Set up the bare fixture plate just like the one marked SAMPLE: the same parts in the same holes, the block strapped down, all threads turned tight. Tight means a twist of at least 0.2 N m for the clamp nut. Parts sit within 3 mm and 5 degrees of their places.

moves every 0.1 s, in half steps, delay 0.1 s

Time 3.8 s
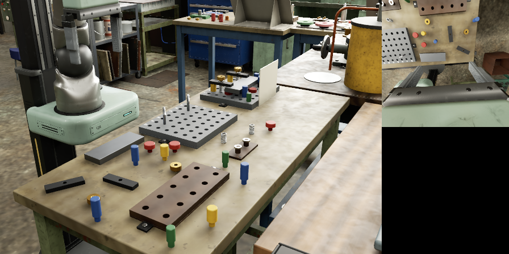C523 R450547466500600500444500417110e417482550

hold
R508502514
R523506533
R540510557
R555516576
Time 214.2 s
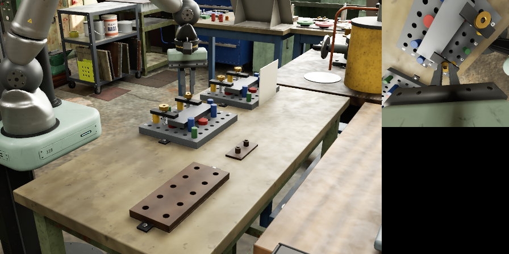C523 R496596546500600500400500500014e421488540

R502530504500616500500
R500530502500606500500
R502530504500594500500
R500530502500572500500
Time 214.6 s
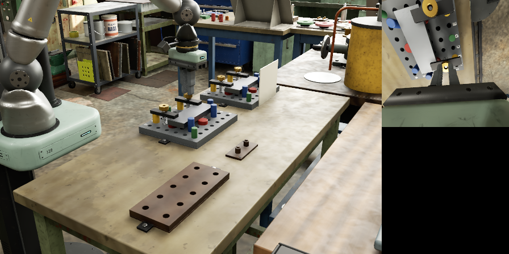C523 R496596546500600500432500574013e420489544

R502530504500552500500
R500530504500534500500
R500530504500522500500
hold
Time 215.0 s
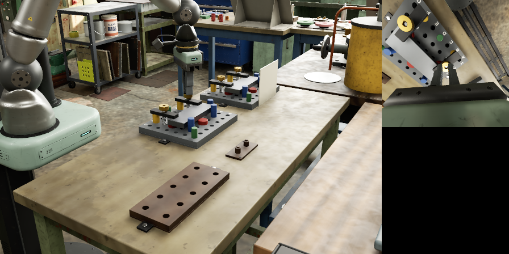C523 R496596546500600500466500594013e420489546

R500530504500506500500
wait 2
R500520504
R500512504
R500504504
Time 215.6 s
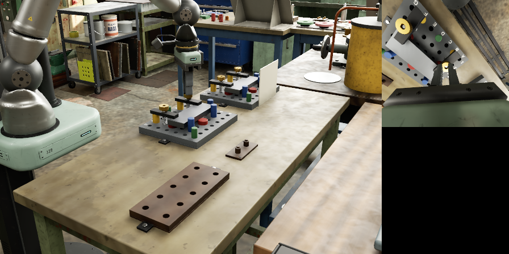C523 R496596546500600500470500595013e420489546

R502498504
R502496502
R500498500
hold
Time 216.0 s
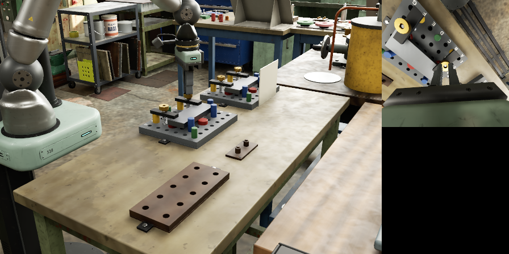C523 R496595546500600500471500596013e420489546

hold
R500492500500494500500
R500486498500480500500
R498488496500456500500
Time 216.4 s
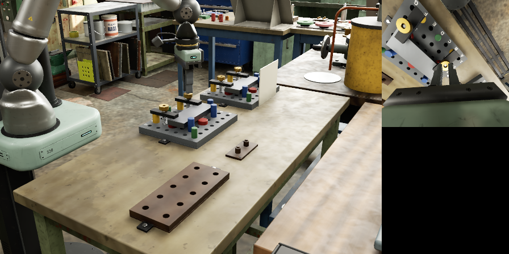C523 R496594546500600500467500594013e419488546

R496492492500430500500
R489494484500410500500
R485496479500398500500
R483496473500394500500
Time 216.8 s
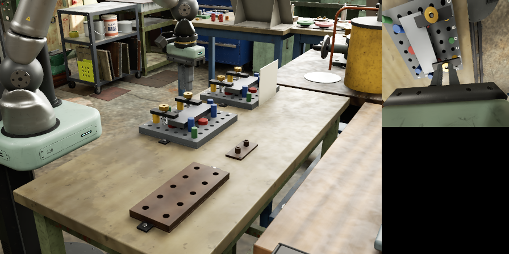C523 R494592544500600500421500561013e417487542

R481496469500394500500
R479496465500394500500
R477498463500394500500
R475500461500392500500
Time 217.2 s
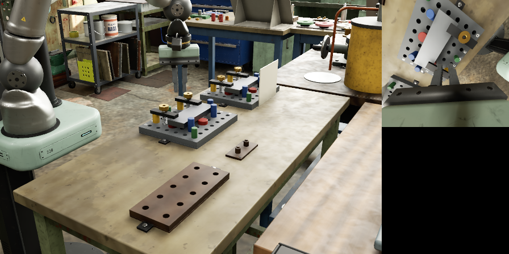C523 R490591537500600500401500484013e413485537

R475500461500392502500
R475502461500394502500
R477504463500394500500
R479504467500392500500
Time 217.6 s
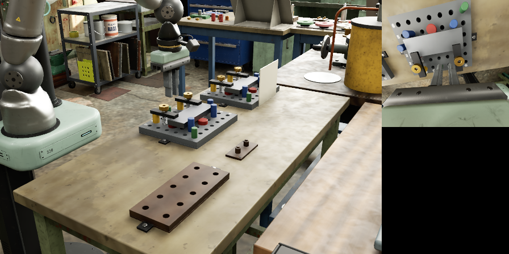C523 R484591528500600500444500417013e409484532

R481506473500394500500
R485506477500404500500
R487508482498418500500
R494510490498438500500
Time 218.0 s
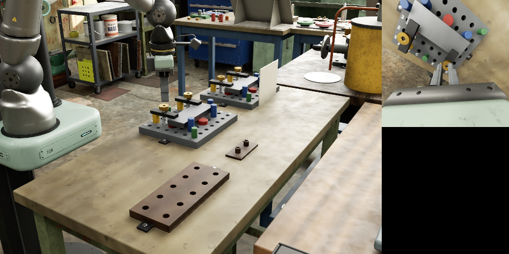C523 R480593522500600500517500401013e406483529

R498510496500456500500
R500510498500472500500
R500510500500484500500
R500506500500492500500
